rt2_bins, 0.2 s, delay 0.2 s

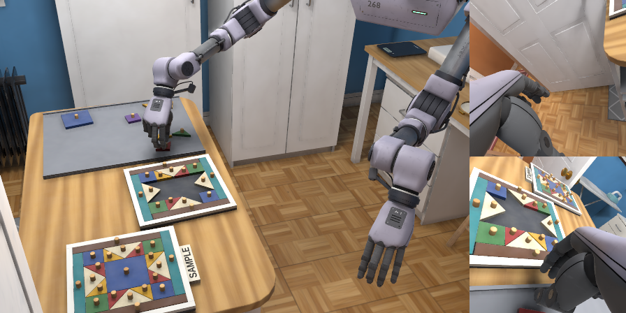R 432 -544 65, 0 0 -100, 95 32 0, 23, tips 15 28 124, 22 66 125, 5 66 126, -11 40 66, -27 38 59. L 594 186 104, 0 0 -100, -100 0 0, 96, tips 15 12 123, 26 -105 124, 5 -106 125, -16 -106 122, -40 -102 103. Base. Camera 1418 331 894, -70 -44 -56, -54 84 1

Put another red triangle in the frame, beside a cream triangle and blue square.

0 120 123 125 128 130 130 193 128 128 128 128 128 128 128 128 128 128 128 128 128 128 128 128 128 128 128 128 128 0 128 128 128 128 128 128 128 128 128 128 128 128 128 128 128 128 128 128
